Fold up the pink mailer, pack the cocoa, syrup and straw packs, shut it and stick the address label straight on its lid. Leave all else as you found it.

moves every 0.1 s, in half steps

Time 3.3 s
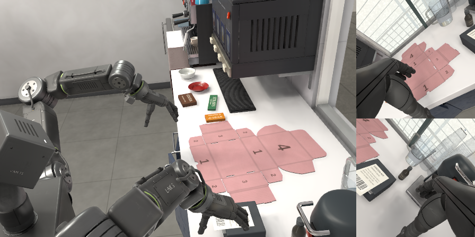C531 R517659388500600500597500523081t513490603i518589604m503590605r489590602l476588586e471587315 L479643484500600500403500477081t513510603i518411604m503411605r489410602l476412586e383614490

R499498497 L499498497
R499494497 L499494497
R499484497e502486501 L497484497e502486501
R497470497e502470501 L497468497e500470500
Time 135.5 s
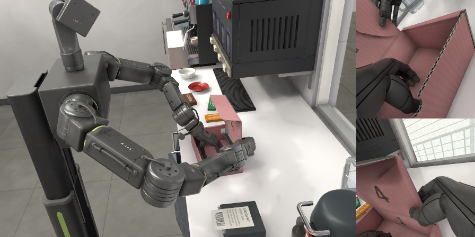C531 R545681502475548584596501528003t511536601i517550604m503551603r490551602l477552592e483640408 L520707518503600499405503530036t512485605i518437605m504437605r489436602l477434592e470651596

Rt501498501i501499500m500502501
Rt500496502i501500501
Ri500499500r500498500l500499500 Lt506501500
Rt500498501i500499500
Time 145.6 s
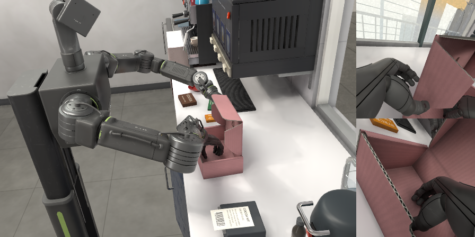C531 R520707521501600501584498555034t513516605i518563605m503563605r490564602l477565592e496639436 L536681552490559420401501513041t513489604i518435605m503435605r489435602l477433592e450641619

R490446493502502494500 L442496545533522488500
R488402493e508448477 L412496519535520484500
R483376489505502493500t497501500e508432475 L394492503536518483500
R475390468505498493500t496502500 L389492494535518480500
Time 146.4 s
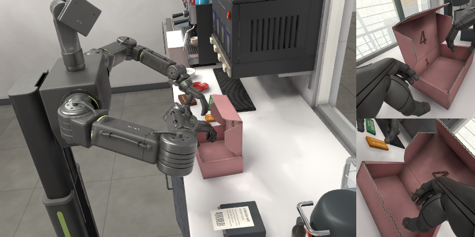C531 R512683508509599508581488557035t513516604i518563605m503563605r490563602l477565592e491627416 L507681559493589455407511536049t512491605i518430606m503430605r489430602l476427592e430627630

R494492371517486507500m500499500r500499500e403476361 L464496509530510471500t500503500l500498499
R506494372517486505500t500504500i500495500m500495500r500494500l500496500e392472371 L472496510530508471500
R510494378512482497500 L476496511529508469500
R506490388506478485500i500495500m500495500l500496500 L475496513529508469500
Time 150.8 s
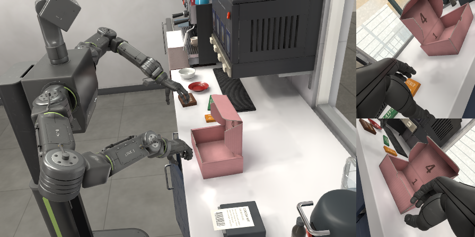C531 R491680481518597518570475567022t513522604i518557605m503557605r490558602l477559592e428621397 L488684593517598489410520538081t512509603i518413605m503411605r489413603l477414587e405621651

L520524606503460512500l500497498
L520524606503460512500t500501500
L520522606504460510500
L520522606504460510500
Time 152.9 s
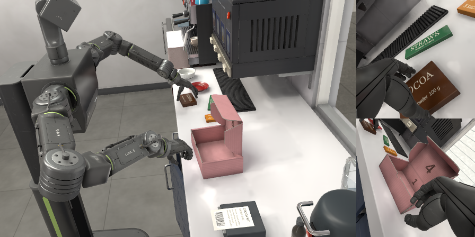C531 R491680481518597518570475567022t513522604i518557605m503557605r490558602l477559592e428621397 L499706643500600500403500477081t512510603i518411604m503410605r489410602l477414587e411627650

hold
hold
hold
Lt500492502i500503501m500503500r500504500l500503502
Lt500490501i500505501m500505500r500506500l500504502
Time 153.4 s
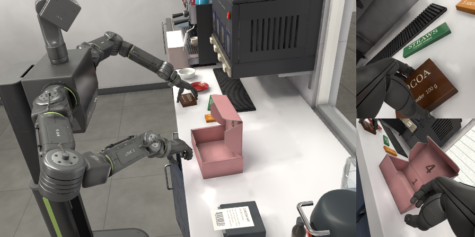C531 R491680481518597518570475567022t513522604i518557605m503557605r490558602l477559592e428621397 L498708643500600500403500477081t512509603i518411604m503411605r489411602l477414587e411627650

Lt500491501m500505500r500506500l500504502
Lt500494500i500506500m500505500r500506500l500504502
Lt500501500i499500500m500505500r500506500l500505502
Li500499500m500505500r500501500
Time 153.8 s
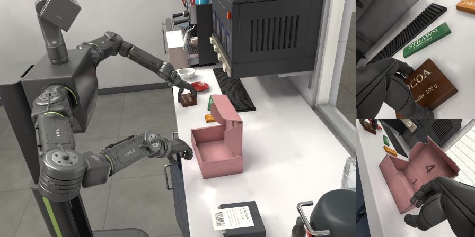C531 R491680481518597518570475567022t513522604i518557605m503557605r490558602l477559592e428621397 L498708643500600500403500477073t513503604i518417605m503417605r489418602l477420590e411627650

Lm500505500l499500500
Lt500497501i500501500m500500501r500501501l499500500
Lt500491501i500504501
Lt500486501i500506501m500502500
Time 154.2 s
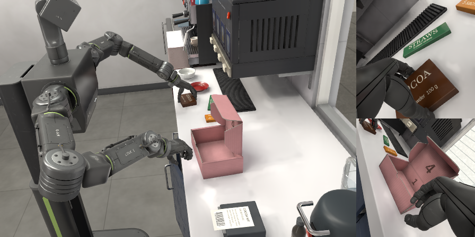C531 R491680481518597518570475567022t513522604i518557605m503557605r490558602l477559592e428621397 L498708643500600500403500477074t513504604i518417605m503418606r489419602l476421590e411627650

L498496499t500485501i500507501m500505499l501501500
L498484499t499487501r501502500
L498468499m500505500
L498456499
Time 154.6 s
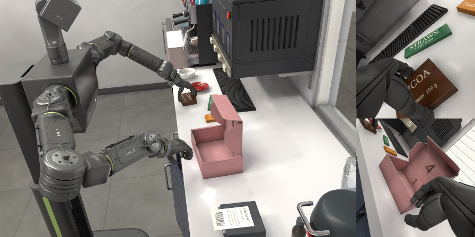C531 R491680481518597518570475567022t513522604i518557605m503557605r490558602l477559592e428621397 L499705643500600500403500477071t513502604i518418605m503419605r489419602l477422590e410626650

L498454499r500503500l500501501
L498466499
hold
hold
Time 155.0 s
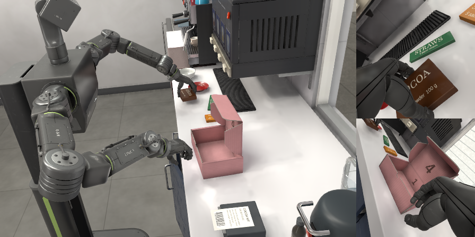C531 R491680481518597518570475567022t513522604i518557605m503557605r490558602l477559592e428621397 L498699643500600500403500477071t513502604i518418605m503419605r489419602l477422591e408624650

hold
hold
hold
L497464466497510501500
L498434432493518501500
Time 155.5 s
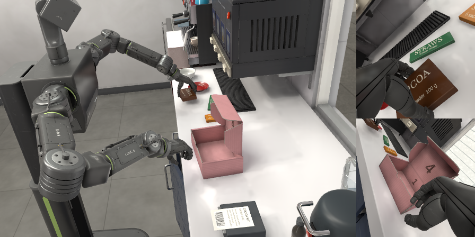C531 R491680481518597518570475567022t513522604i518557605m503557605r490558602l477559592e428621397 L499698641500600500402500478071t513502604i518418605m503419605r489419602l477422591e408624650

L501418405491524501500
L502426392491526501500
L502448382491526501500
L502468373489526500500
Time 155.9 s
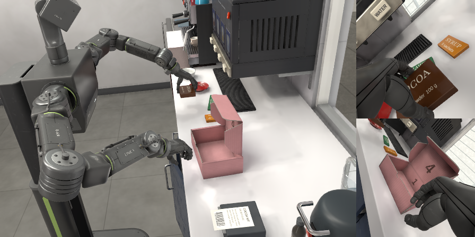C531 R491680481518597518570475567022t513522604i518557605m503557605r490558602l477559592e428621397 L499686623499600495400499493071t513502604i518419605m503419605r489419602l477422591e408622650

L502484366489526500500e547512492
L501490364489524500500e556516487
L501492364491524501500l499500500e561518485
L501494366491524501500e565524480
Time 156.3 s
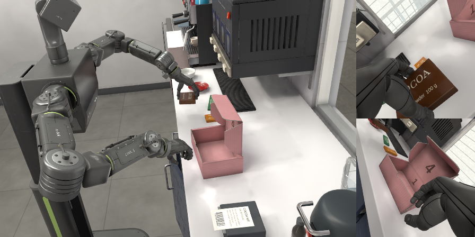C531 R491680481518597518570475567022t513522604i518557605m503557605r490558602l477559592e428621397 L500684599498599489400499508071t513502604i518419605m503419605r489419602l477422591e417625649

L502494366491524501500e571520476
L503494364489524500500e576522469
L503494364491524501500
L503492364491522501500
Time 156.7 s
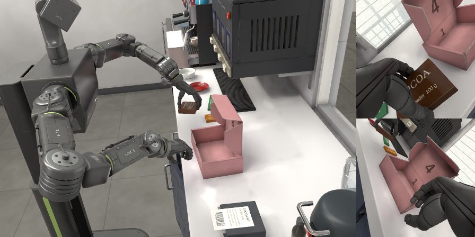C531 R491680481518597518570475567022t513522604i518557605m503557605r490558602l477559592e428621397 L501683575495599484403499523071t513502604i518419605m503419605r489419602l476423591e430629643

L507492366492516499500
L509494367493508497500
L513496367495500496500
L518496366496494494500
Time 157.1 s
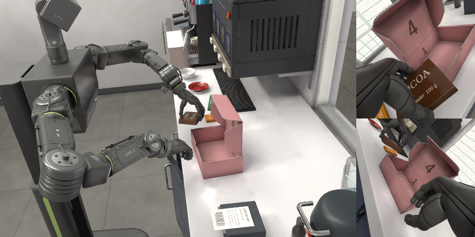C531 R491680481518597518570475567022t513522604i518557605m503557605r490558602l477559592e428621397 L503682551495598481404501530071t513502604i518419605m503419605r489419602l476423591e446635632

L519496367496488494500e586532400
L524496371498484495500e580526393
L536500389502480494500e573516390
L552504413509476493500e562512389
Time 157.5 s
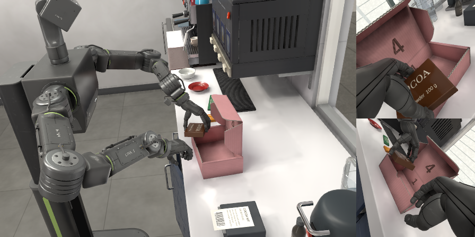C531 R491680480518597518570475567022t513522604i518557605m503557605r490558602l477559592e428621397 L508682528499598480402503521071t513502604i518419605m503419605r489419602l476423591e460640614

L570514443516472494500e553500396
L579524468519470495500e546486402
L565552486522476499500e532490420
L541574496519486502500e516510437
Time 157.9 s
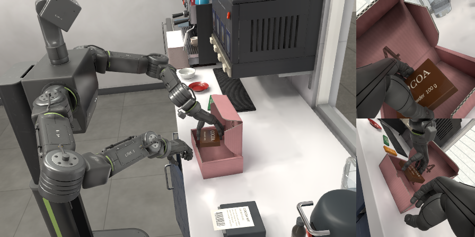C531 R491680480518597518570475567022t513522604i518557605m503557605r490558602l477559592e428621397 L521687519503600491400504505071t513502604i518419605m503419605r489419602l476423591e469639596

L519590502517494505500e505524452
L509590504513498505500
L504576506
L500556504504500502500
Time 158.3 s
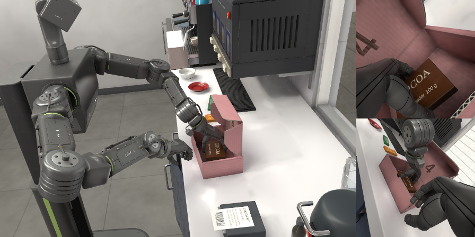C531 R491680480518597518570475567022t513522604i518557605m503557605r490558602l477559592e428621397 L523703519500600500400500503071t513502604i518419605m503419605r489419602l476423591e469644589

L498532504
hold
hold
hold
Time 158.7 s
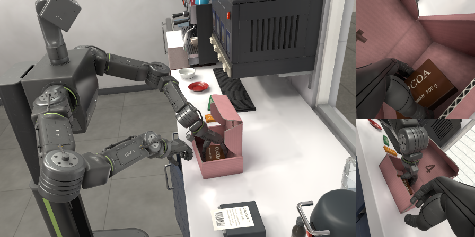C531 R491680480518597518570474567022t513522604i518557605m503557605r490558602l477559592e428621397 L524707519500600500400500503071t513502604i518419606m503419605r489419602l476422591e468646588

hold
hold
L498498504
L499498506
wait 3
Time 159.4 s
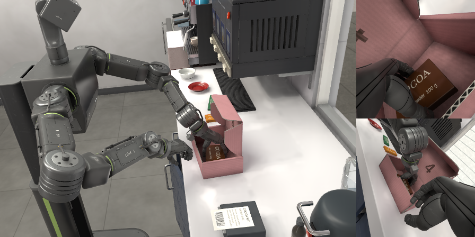C531 R491680480518597518570474567022t513522604i518557605m503557605r490558602l477559592e428621397 L524707520500600500400500503071t513502604i518418606m503419605r489419602l476422591e468646588

L499500502t499490501i500504501m501504500
Lt500496500i500501500m500501500r500501500
Lt500501500i500499500m500499500r500499500
Lt500501500r500498500l500499499
Lt500501500i500498500m500498500r500498500l500498499
Lt500502500i500498500m500497500r500497500l500497499
Lt500504500i500496499m500496500r500496500
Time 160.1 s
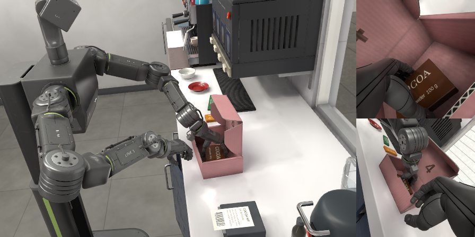C531 R491680480518597518570474567022t513522604i518557605m503557605r490558602l477559592e428621397 L524707520500600500400500503077t513506604i518415605m503416605r489416602l477421590e468646588

Lt500503500l499495498
Li500499500
Lr500499500l500494497
L497492503
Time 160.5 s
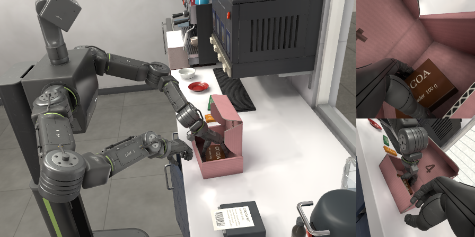C531 R491680480518597518570474567022t513522604i518557605m503557605r490558602l477559592e428621397 L524707520500600500400500503081t513508604i518413605m503414605r489414602l476415588e468646588

L497456503497500497500t499500500
L494414504493500495500t499496501i500503501m500502500r500502500l500502501e509462525
L486386507487502495500t499494500i500505500m500505500r500505500l500504502e506452542
L476384510482506492500t500495500e501452555
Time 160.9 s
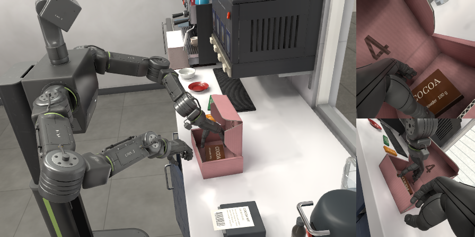C531 R491680480518597518570474567022t513522604i518557605m503557605r490558602l477559592e428621397 L523693520503600495400503503073t513503605i518418606m503417605r489417602l477417588e469641592

L451410514478514495500i500503500e486474570
L425442518477524499500t500496501m500502500l500501501e471490583
L418470539479530504500t500500501m500501500e458498595
L427484565485528505500t500501500e447494604
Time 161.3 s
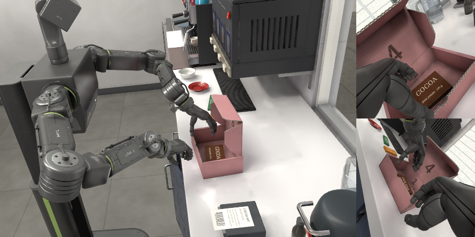C531 R491680480518597518570474567022t513522604i518557605m503557605r490558602l477559592e428620397 L511682524502598482402505517069t513501605i518419606m503419605r489418602l477419589e465638607

L447494595491524505500e437486608
L462498616497520507500e428476608
L470502626501518507500e421470603
L477502627501516507500e417470593
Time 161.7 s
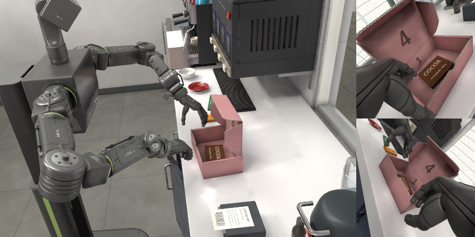C531 R491680481518597518570474567022t513522604i518557605m503557605r490558602l477559592e428621397 L504682544497598480404503529071t513502605i518419606m503419605r489418602l477420590e453634626

L486504616502520505500e425470575
L496506601502526501500e437470556
L509510580504532500500e459476535
L521514563505538498500
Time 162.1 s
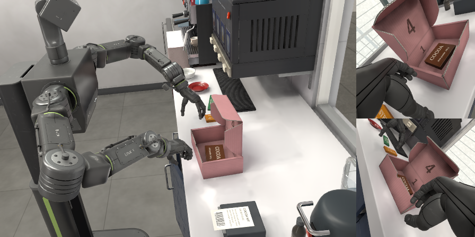C531 R491680481518597518570475567022t513522604i518557605m503557605r490558602l477559592e428621397 L504684561493598483410501544071t513503605i518419606m503419605r489418602l477420590e441629637

L528514551504542495500
L532514546505544493500
L533514545506544492500
L531516544506546492500
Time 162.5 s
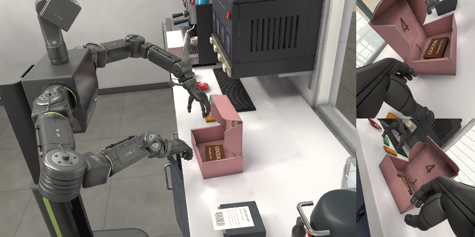C531 R491680481518597518570475567022t513522604i518557605m503557605r490558602l477559592e428621397 L510686570492599488425502567071t513503605i518419606m503419605r489418602l477420590e440629638

L531516544506546492500
L531516544503546493500
L531514544503546493500
L531516544506546492500
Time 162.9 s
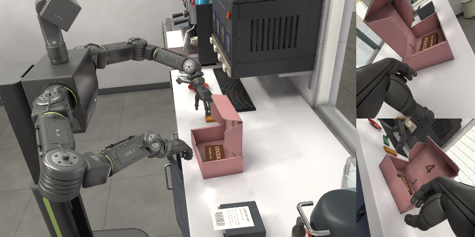C531 R491680481518597518570475567022t513522604i518557605m503557605r490558602l477559592e428621397 L516690578493599492447503585071t513503605i518419606m503419605r489418602l477420590e443632635

L531516544506544492500
L532516542506544492500
L532514542506546492500
L532516542506546492500
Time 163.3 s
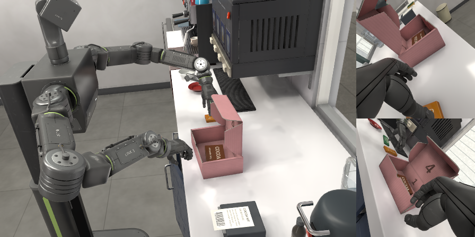C531 R491680481518597518570475567022t513522604i518557605m503557605r490558602l477559592e428621397 L523693586497600496473503596071t513503604i518419606m503419605r489418602l477420590e449635629

L531516544506546492500
L530514541505542493500
L520508530504530495500
L509504515503516497500
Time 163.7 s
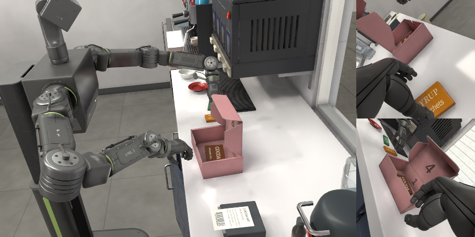C531 R491680481518597518570475567022t513522604i518557605m503557605r490558602l477559592e428621397 L528695592500600499496501600071t513503604i518419606m503419605r489418602l477420590e457637620

hold
L497498501
hold
hold
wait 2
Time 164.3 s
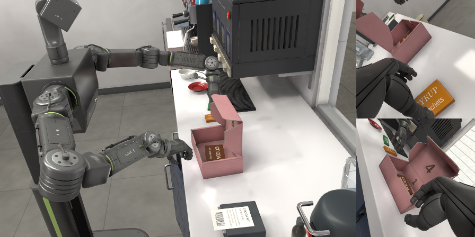C531 R491680481518597518570475567022t513522604i518557605m503557605r490558602l477559592e428621397 L528695593500600500497500600071t513503604i518419606m503419605r489418602l477420590e458637619

L497498497
hold
hold
hold
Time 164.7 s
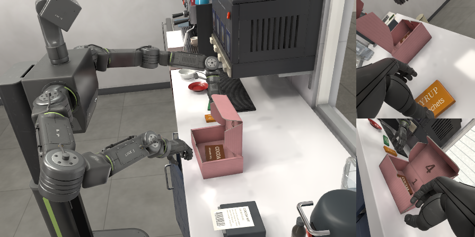C531 R491680481518597518570475567022t513522604i518557605m503557605r490558602l477559592e428621397 L528695592500600500497500600071t513503604i518419606m503419605r489418602l477420590e458637619

L503518508500492500500
L510536513500486500500
L510546513
L504544506
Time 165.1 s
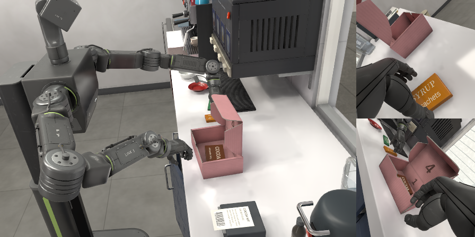C531 R491680481518597518570475567022t513522604i518557605m503557605r490558602l477559592e428621397 L530701594500600499491501600071t513503604i518419606m503419605r489418602l477420590e459639617

L499542502501498498500
L496540500
L496526500
hold
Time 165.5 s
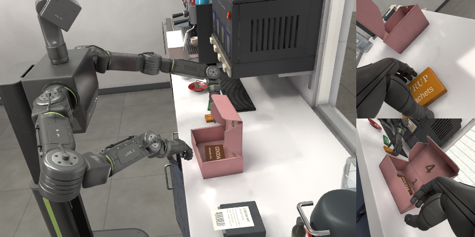C531 R491680481518597518570475567022t513522604i518557605m503557605r490558602l477559592e428621397 L530708594500600500490500600071t513503604i518419606m503419605r489418602l477420590e460643614

hold
hold
Lt500495500i500503500m500505500r500505500l500505502
hold
Lt500495500m500505500r500505500l500505502
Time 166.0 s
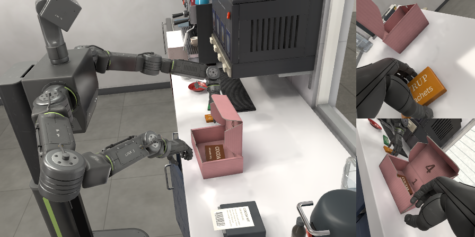C531 R491680481518597518570475567022t513522604i518557605m503557605r490558602l477559592e428621397 L530708594501600500490500600063t513498605i517422606m503424605r489423602l477424591e459643613

Lt500496500i500502499m500505500r500505500l500505501
Lt500495500i500502500m500505500r500505500l500505500
Li500503500m500505500r500505500
Lt500496500i500505500m500505500r500505500l500503500
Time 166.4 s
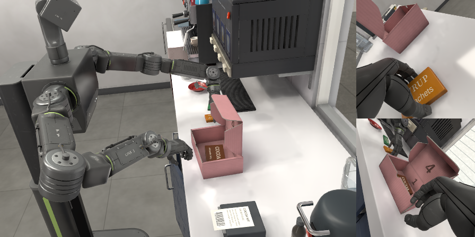C531 R491680481518597518570475567022t513522604i518557605m503557605r490558602l477559592e428621397 L530708594501600500490500600055t513494605i517425606m503429606r489428602l477430592e459643613

Lt500501500i500503500m500500499r500505500l500505500
Li500504500m500499500r500502500
Li500504500r500499500l500504500
Ll500504500
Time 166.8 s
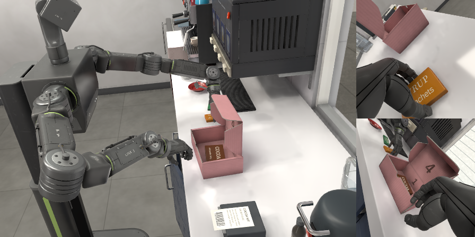C531 R491680481518597518570475567022t513522604i518557605m503557605r490558602l477559592e428621397 L530708594501600500490500600055t513496605i517430606m503428605r489430602l477435592e459643613

Li500501500l500504500
Lt500494500i500501500m500502500r500501500l500497500
Lt500489500i500503500m500503500
Lt500486499i500506499m500504499
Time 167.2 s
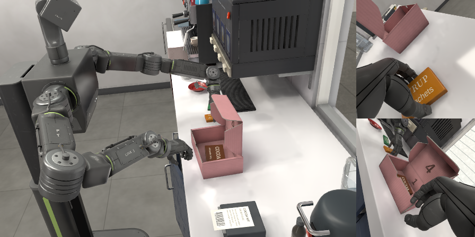C531 R491680481518597518570475567022t513522604i518557605m503557605r490558602l477559592e428621397 L530708594501600500490500600052t513493605i517430606m503429606r489429602l477433592e459643613

Lt500488499r501502500
L498490499t500488499i500509499m500505499l500501500
L498474499e501482509
L498460499r500502500
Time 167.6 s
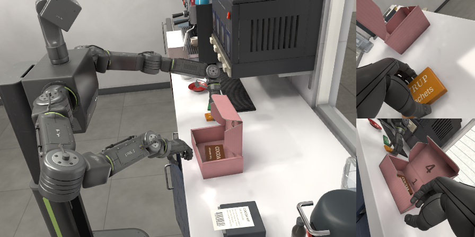C531 R491680481518597518570475567022t513522604i518557605m503557605r490558602l477559592e428621397 L530706594501600500490500600050t513493604i518430605m503430605r490430602l477434592e459642614

L496452500i500508500m500504500
L496460500
L496474500
hold
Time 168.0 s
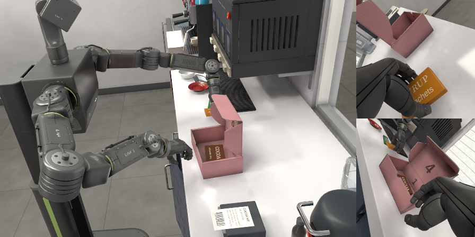C531 R491680481518597518570475567022t513522604i518557605m503557605r490558602l477559592e428621397 L530700594501600500490500600050t513493604i518431606m503430605r489430602l477434592e458638618

hold
hold
L488470482498484504500
L478442465498468506500
